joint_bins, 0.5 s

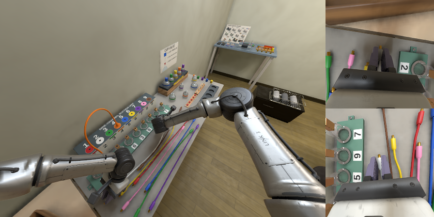R joints 94 31 -121 98 50 -85 -48, 596 -245 39, 45 -53 -72, -79 -61 -5, 12. L joints 101 14 -129 110 109 -91 24, 368 146 39, -33 60 -73, 88 48 -1, 12. Torso joints 417. Base. Camera 232 -34 606, 62 -30 -73, -43 -90 0

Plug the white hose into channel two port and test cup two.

132 148 161 124 188 144 111 0 145 169 146 168 103 163 134 0 129 128 128 128
